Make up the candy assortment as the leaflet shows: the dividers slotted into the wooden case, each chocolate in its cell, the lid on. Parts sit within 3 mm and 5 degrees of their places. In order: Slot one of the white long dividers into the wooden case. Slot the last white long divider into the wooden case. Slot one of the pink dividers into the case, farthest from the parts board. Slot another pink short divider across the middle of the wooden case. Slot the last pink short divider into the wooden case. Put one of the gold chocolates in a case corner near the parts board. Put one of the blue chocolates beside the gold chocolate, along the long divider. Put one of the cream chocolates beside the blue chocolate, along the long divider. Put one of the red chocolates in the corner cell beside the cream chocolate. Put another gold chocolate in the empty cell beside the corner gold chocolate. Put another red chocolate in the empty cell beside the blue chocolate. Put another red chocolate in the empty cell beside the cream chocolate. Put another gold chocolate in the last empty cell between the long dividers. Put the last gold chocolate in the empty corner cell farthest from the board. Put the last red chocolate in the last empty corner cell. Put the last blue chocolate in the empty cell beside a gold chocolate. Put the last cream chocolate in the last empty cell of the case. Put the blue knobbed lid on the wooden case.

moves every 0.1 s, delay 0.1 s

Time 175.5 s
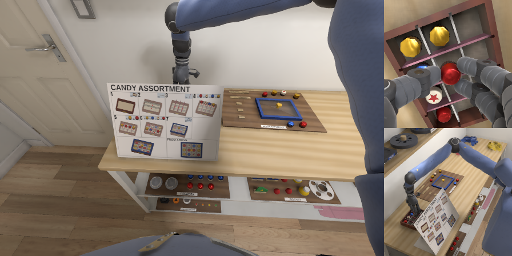C548 R487619413496600493457492410017t500480676i515520678m485519678e576501357

R499506500
R499504499e496502501
R499502499
hold
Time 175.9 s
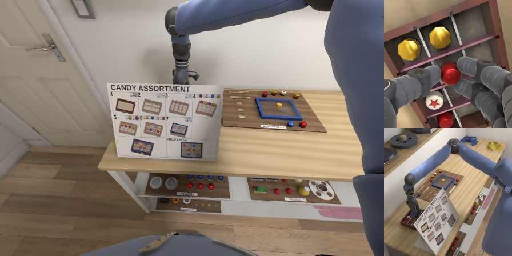C548 R487622413497600493456493410017t500480676i515520678m485519678e575502358

hold
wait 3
R500499499
hold
hold
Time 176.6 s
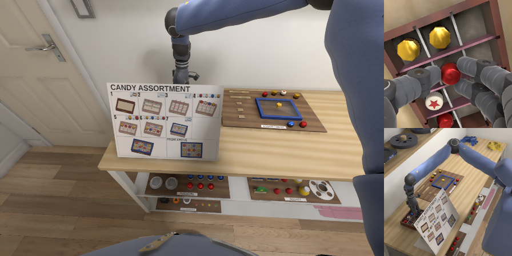C548 R487622413497600493456493410017t500480676i515520678m485519678e575502358

hold
Rt500504499i500496499m500497499
Rt500499500i500499500m500499500
R499499499t500499500i500502500m500502500
Rt500498500i500503500m500503500
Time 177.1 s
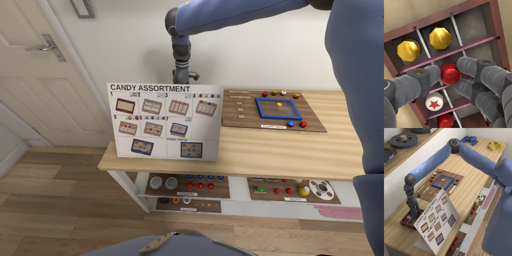C548 R487623413497600493456493410019t500479677i515520678m485520678e575502358

Rm500502500
hold
Rt500499500i500499500
Rt500499500i500499500m500501500
